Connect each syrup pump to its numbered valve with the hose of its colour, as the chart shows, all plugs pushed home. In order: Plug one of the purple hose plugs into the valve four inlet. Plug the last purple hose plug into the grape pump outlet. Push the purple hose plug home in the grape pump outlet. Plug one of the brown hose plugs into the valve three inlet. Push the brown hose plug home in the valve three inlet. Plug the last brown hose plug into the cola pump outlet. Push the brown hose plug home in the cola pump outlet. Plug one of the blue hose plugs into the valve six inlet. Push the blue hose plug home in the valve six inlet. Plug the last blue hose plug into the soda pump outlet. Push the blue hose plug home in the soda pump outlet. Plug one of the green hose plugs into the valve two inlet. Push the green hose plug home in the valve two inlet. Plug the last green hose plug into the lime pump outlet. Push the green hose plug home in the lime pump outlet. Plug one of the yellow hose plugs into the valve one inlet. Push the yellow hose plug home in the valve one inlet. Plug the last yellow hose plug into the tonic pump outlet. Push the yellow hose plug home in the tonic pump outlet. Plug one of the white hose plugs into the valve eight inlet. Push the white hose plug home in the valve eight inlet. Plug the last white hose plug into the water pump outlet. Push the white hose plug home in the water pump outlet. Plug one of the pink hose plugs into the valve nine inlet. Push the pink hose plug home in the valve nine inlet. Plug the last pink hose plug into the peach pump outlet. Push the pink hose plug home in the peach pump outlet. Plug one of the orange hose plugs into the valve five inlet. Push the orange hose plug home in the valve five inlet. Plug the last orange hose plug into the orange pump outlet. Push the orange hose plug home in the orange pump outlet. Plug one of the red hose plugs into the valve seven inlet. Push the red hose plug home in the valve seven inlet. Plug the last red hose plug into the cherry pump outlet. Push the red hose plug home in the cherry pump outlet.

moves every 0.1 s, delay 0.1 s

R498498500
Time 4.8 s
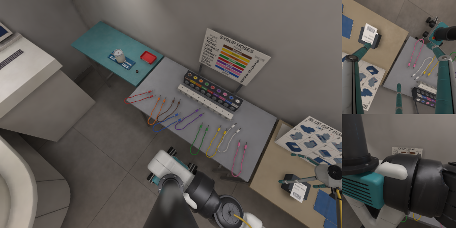C568 R659703248500600500421500561175t500404700i583548700m417548700e623651165 E538569

B500503500
B500510501
B500520503
B500530504
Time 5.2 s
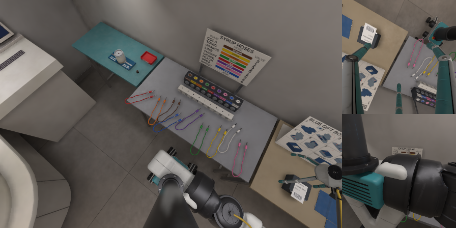C568 R657703249499600500421499561175t500404700i583548700m417548700e622651167 E538569

R493496504 B500540505
B500548506
B500554506
B500559507
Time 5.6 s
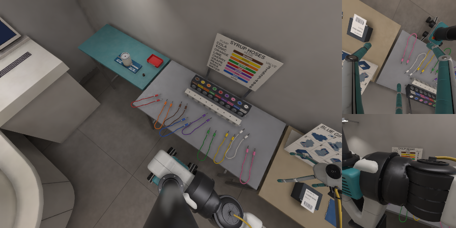C568 R656703250500600500421500561175t500404700i583548700m417548700e621651168 E538569

B500563508
B500566508
B500568508
B500569509
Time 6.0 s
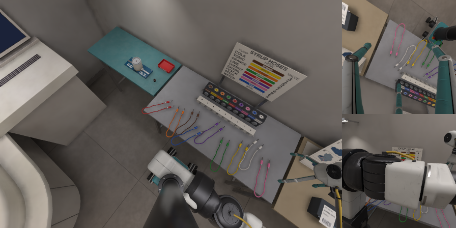C568 R657703249500600500421500561175t500404700i583548700m417548700e622651167 E538569

B500567509
B500564508
B500559507
B500553506
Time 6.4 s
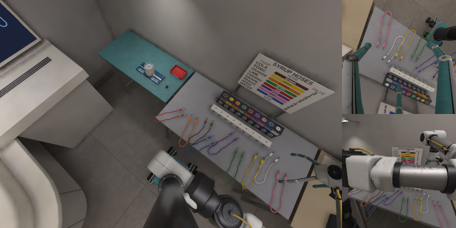C568 R659702247500600500421500561175t500404700i583548700m417548700e624651165 E538569

B500546506
B500538505
B500529504
B500519502
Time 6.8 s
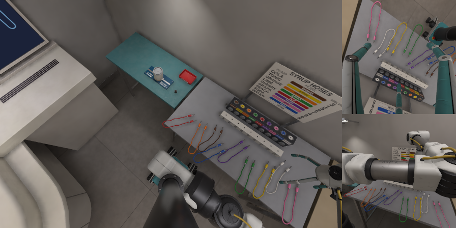C569 R660702246500600500421500561175t500404700i583548700m417548700e627651162 E538569

B500509501
hold
hold
hold
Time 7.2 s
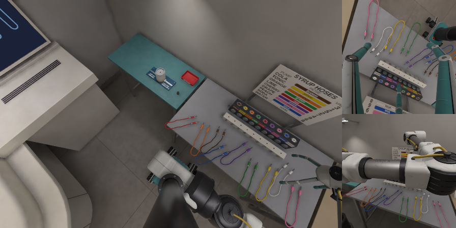C569 R661703246500600500421500561175t500404700i583548700m417548700e625651163 E538569

hold
hold
hold
hold
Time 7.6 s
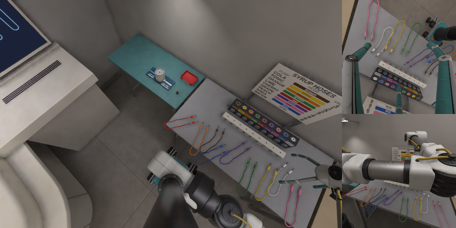C568 R659703248500600500421500561175t500404700i583548700m417548700e623651165 E538569

hold
hold
hold
E488500
E462499
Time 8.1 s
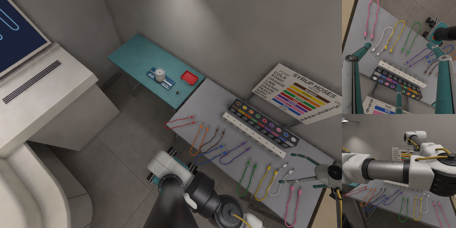C568 R659703248500600500421500561175t500404700i583548700m417548700e623651166 E538569

E428499
E400498
E387498
E393498
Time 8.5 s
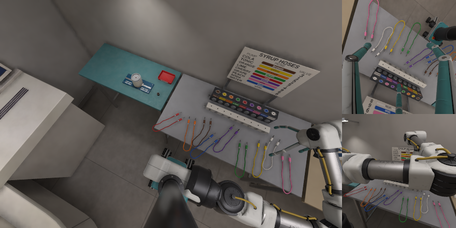C568 R648703296500600500406500534175t500404700i583548700m417548700e639651207 E520568

E418498
hold
hold
hold
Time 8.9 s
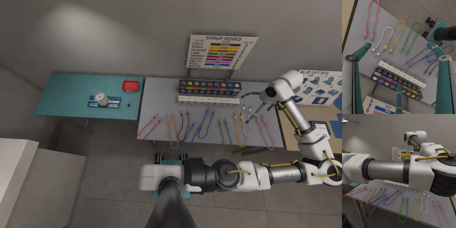C568 R620703342500600500400500501175t500404700i583548700m417548700e642651255 E501568

hold
hold
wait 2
R492505501502498499500t500504500i496498500m504498500
R485512503503495498500t500510500i492495500m508495500
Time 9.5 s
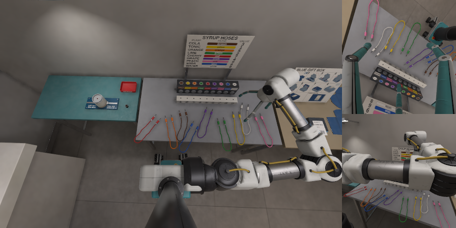C568 R619703344500600500400500500175t500404700i583548700m417548700e641651257 E500568

R476522506506491497500t500512500i490494500m510494500
R470529509509487496500t500511500i490495500m510495500
R465536513512482494500t500511500i490495500m510495500
R462540516515478492500t500511500i491495500m509495500
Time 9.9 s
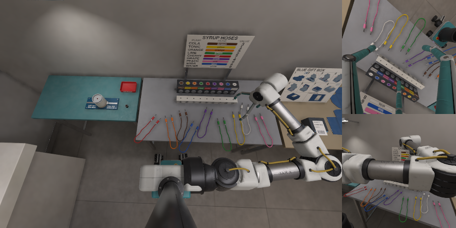C568 R612711347503600507401504489149t500419700i570540700m430540700e641651257 E500568

R463542522516476489500t500511500i491494500m509494500
R465544527517475488500t500511500i491494500m509494500
R469545533517474486500t500511500i491494500m509494500
R471547537517474485500t500511500i490495500m510495500
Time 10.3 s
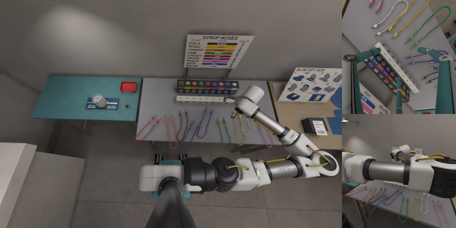C568 R601725356511596526409520465119t500435700i558533700m442533700e641654259 E500568

R470550538516474483500t500511500i490495500m510495500
R468553536516475482500t500511500i490495500m510495500
R463556529515476480500t500512500i490494500m510494500
R458556520515477479500t500512500i490494500m510494500e484544532
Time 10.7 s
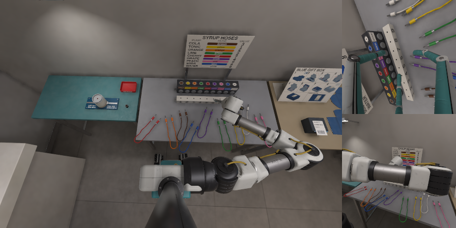C568 R592742370518587547428544446090t500450700i545526700m455526700e639663268 E500568

R453554509515479478500t500512500i490494500m510494500e481548530
R450549499514480477500t500512500i490494500m510494500e478549528
R452542488513482478500t500505500i491495500m509495500
R458535480511484480500t500504500i495497500m505497500
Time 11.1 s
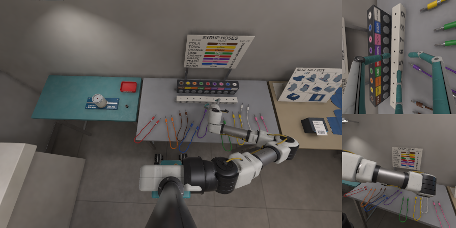C568 R578759374525573564456567440059t500466700i532518700m468519700e633679279 E500568

R470530479509488484500t500505499i496497499m504497499
R482527482507492489500t500514497i486492496m514492496
R492523489504496493500t500499500i499500500m501500500
R497520494502498497500t500495501
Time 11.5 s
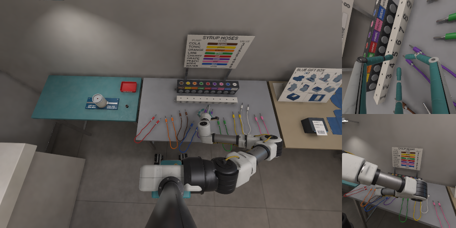C568 R569770369528561574478579443036t500475698i521512698m479512698e626694283 E500568

R499512498i507504502m493504502
hold
hold
hold
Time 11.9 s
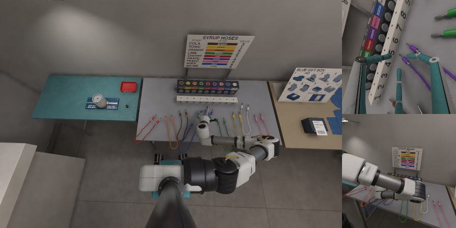C568 R569773369528560575479580444050t500469699i527516700m473516700e625695283 E500568

hold
hold
hold
R498497499
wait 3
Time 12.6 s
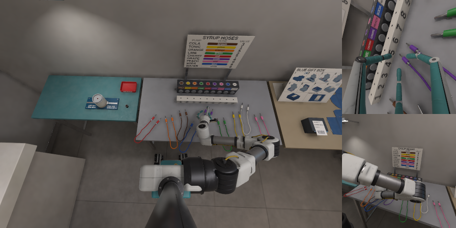C568 R569773369528560575479580444050t500469699i527516700m473516700e625695283 E500568

hold
R500507502500501500500t500505500i496497500m504497500
R501516506500502500500
R501522507t500505500i496497500m504497500
R500522505t500505500i495498500m505498500
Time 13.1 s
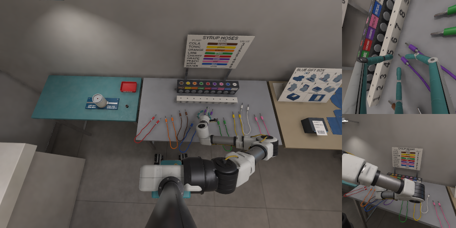C568 R569776370528560575478580444042t500473699i524513700m476513700e624696284 E500568

R500518502500501500500t500505500i495498500m505498500
R499513499t500505500i495498500m505498500
R499508499t500505500i496497500m504497500
R499504499t500505500i496498500m504497500
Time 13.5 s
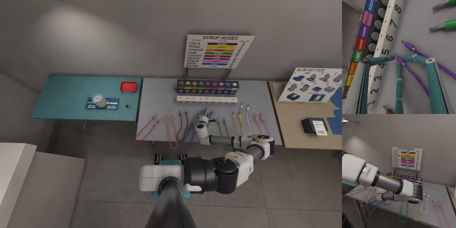C568 R569782371529560574478580444028t500480699i518510699m482510699e622699285 E500568

Rt500505500i495499500m504499500
R499502499t500505500i495500500m505500500
Rt500505500i496500500m504500500
Rt500505500i496500501m504500501
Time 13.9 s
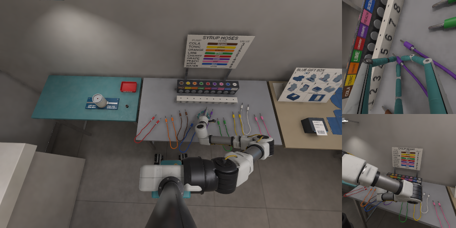C568 R569783371529560574478580444014t500487699i513505699m487505699e622700285 E500568

Rt500505500i500503501m500503501
Rt500504498i493499498m506499498
R500501500t500509496i486495495m513495495
Rt500513494i481492492m519491492
Rm518492493
hold
R499499499
R499496499t500511496
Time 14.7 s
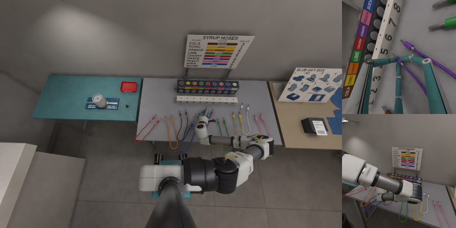C568 R569783371529560574478580444010t500490698i511504699m489504699e622700285 E500568

R499491499
R499483499
R500476499500501503500
R500473499500503508500t500508497i481492492m519492492
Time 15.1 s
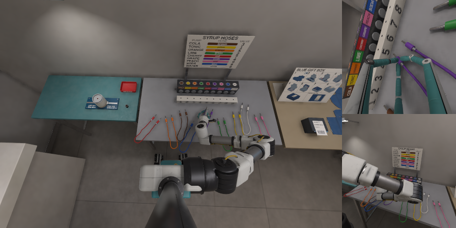C568 R569780371529560574477580444008t500492697i511504699m489504699e622699285 E500568

R500471500500507516500e516477491
R501472500500511524500e519473487
R501472501500514530500
R501474502499516534500
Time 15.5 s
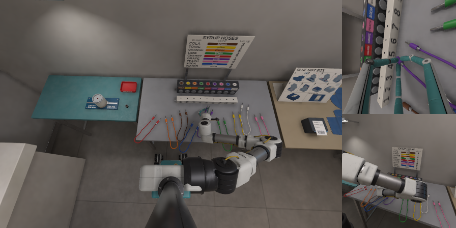C568 R569772371523566572458573447008t500492697i511504699m489504699e627693282 E500568

R500474503498517535500
R500476504496518536500t500507498i481493492m520493492
R499476504495519535500
R498477503493520535500
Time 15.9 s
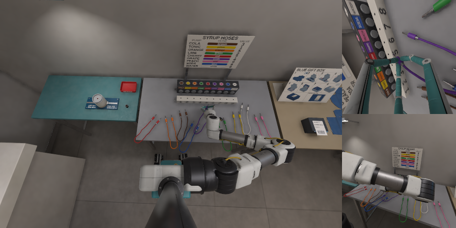C568 R569765372509574567423547457008t500492697i511504699m489505699e633684276 E500568

R497477504492521534500
R497479505490521533500
R496481509489521532500i480494492
R495485512487522532500
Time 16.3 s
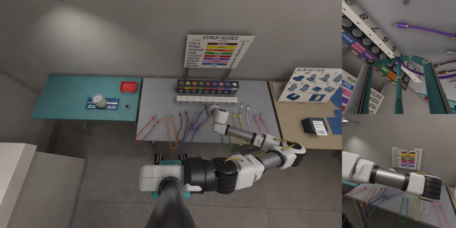C568 R567758373493581559403510476009t500492697i511504699m489505699e636676272 E500568

R495489516486523531500
R495492519484523530500
R495495520483523528500
R495497521482523527500
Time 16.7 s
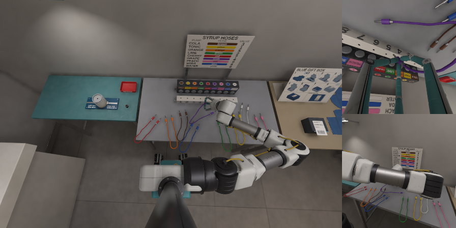C568 R565755379476585547405469507008t500492697i511504699m489505699e636673274 E500568

R494500523481523526500t500506499i479495492e493500522
R495501524480523524500e492502523
R494503526481520521500
R493504527484516516500
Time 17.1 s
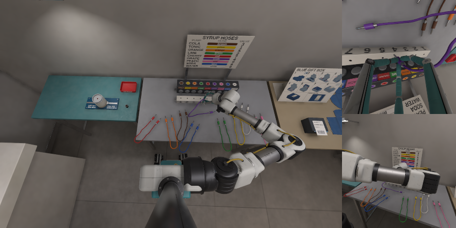C568 R562756386463585536423450540009t500492698i511504699m489505699e634674282 E500568

R492504526489510511500
R492504524i479496492
R494502518
R496501509
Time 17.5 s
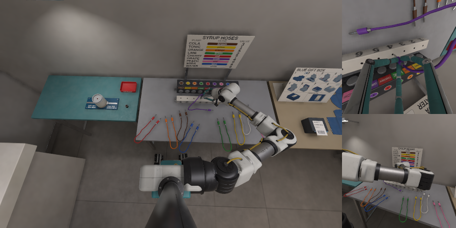C568 R560758394457585532432447551009t500492698i511504699m489505699e630677288 E500568

hold
hold
hold
Ri478496491m520493491
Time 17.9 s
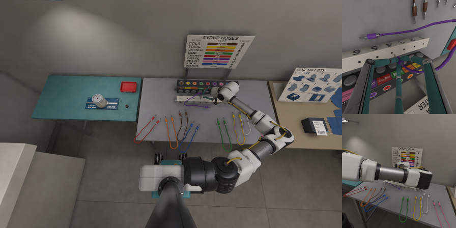C568 R560758395458585532432447551009t500492698i511504699m489505699e629678290 E500568

hold
hold
R499502501498500500500
R500505503496500500500
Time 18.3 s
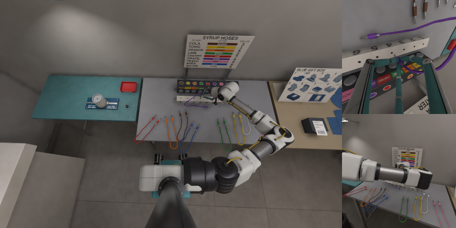C568 R560758395458585532432447551009t500493698i511505699m489505698e629678290 E500568

R500507505494500500500
R501508505493500500500
R500507503
R499506500
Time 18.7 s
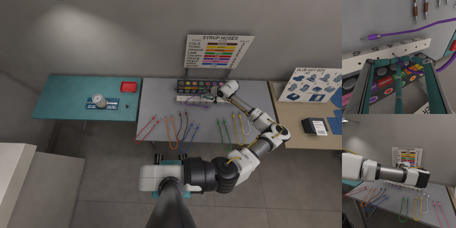C568 R560761397457587526432450554009t500493698i511505699m489505698e626679294 E500568

R498506499
R499506498
hold
hold
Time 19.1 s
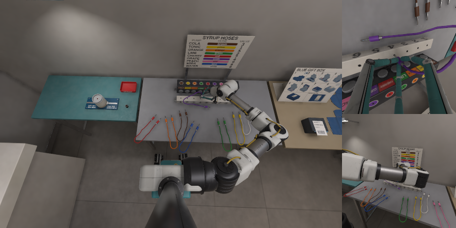C568 R560764397457587525432451555009t500493698i511505699m489505698e625680295 E500568

Rt500504499i478496491m520494492
hold
hold
Rm521494492
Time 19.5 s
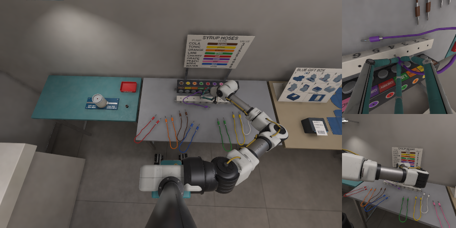C568 R560764397458587525432451555009t500493698i511505699m489506698e625680295 E500568

hold
hold
R499493499
R499489499
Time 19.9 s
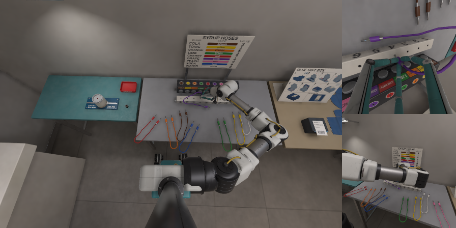C568 R560764397458587525432451555009t500493698i511505699m489506698e625680295 E500568

R498489500497500498500
R498495500494500496500
R498499500491500495500
R498502500491500495500
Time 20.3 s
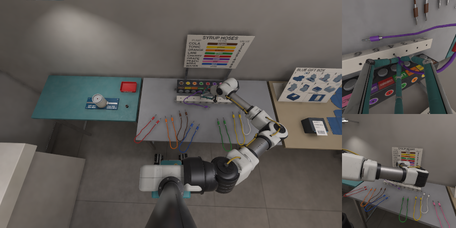C568 R560762397460590520431456557009t500493698i511505699m489506698e624680298 E500568

R498502499
R499504499496500498500
R499506498m521494492
R500508498
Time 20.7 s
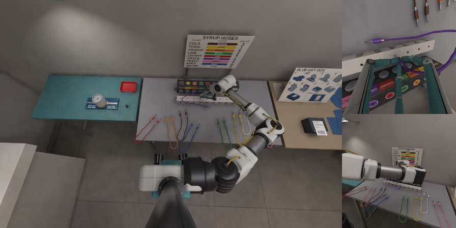C568 R561763397463592515430462560009t500494698i511506699m490507698e622680302 E500568

R499507498
R499502499
hold
hold
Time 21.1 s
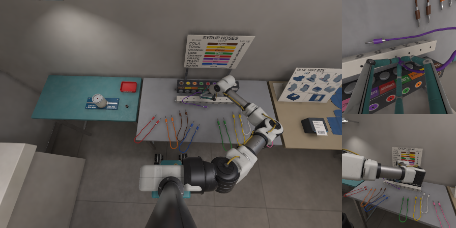C568 R561765397463592515430462560009t500494698i511506699m490507698e621681302 E500568

hold
hold
hold
hold
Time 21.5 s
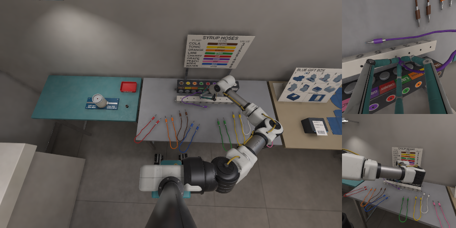C568 R561765397463592515430462560009t500494698i511506699m490507698e621681302 E500568

R499493498
R499487499
R498489500
R497496501
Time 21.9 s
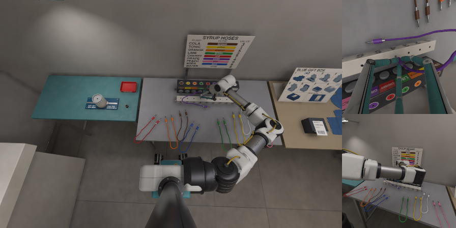C568 R561763396463592515430462560009t500494698i511506699m490507698e621680301 E500568

R497504500
R498506500
R499508499i477494491
R499509499
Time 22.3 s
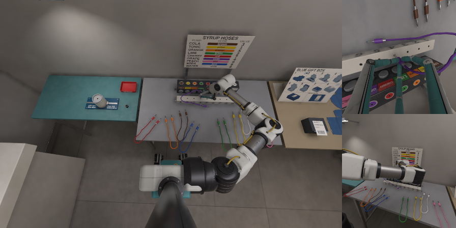C568 R560763398463592515430462560009t500495698i512507699m490508698e621680302 E500568

R499509498
hold
Ri478491491
hold
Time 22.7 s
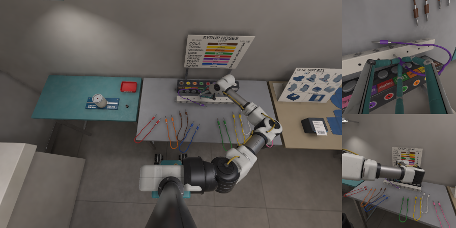C568 R560763398463591515430461560009t500496697i511509699m489510699e621681303 E500568

Rm521490491
R501507497
R501502497e501497500
R501494497
